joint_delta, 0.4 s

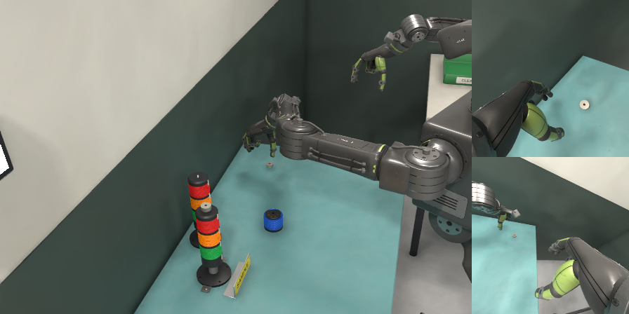R joints 118 61 -94 119 85 -72 65, 464 -193 1116, 1 21 -98, 100 1 1, 83, tips 15 -2 124, 24 95 126, 7 96 125, -10 40 66, -22 39 60. L joints 89 14 -101 59 60 -64 70, 677 94 906, 0 1 -100, -97 -23 0, 71, tips 15 -4 124, 24 -90 125, 6 -90 125, -10 -40 66, -22 -40 59. Torso joints 401. Base. Camera -371 1116 1798, 64 -55 -53, -68 -73 -6

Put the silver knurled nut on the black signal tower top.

R500499500501500500501501i500500500m500501500r500500500l500500500 L442395515343504584391501t500501500i500500500m500499500r500500500l500500500 B500500500
